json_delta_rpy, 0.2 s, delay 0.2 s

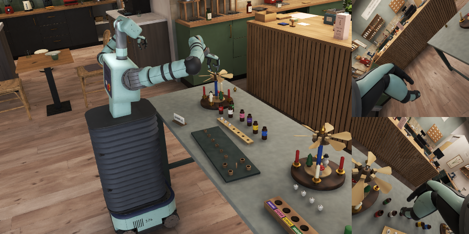R 545 -178 293, 1 -1 -100, 97 -25 1, 10, tips 13 24 104, 12 55 106, 6 37 62. L 319 546 313, 0 0 -100, -100 -9 0, 10, tips 13 -23 104, 13 -56 105, 5 -36 63. Base. Camera -278 -1816 928, 29 84 -45, 93 -36 -10

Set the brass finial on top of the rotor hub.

{"right": {"position": {"x": -1.4, "y": -23.8, "z": 8.0}, "rotation": {"roll": 0.5, "pitch": 0.1, "yaw": 8.5}}}
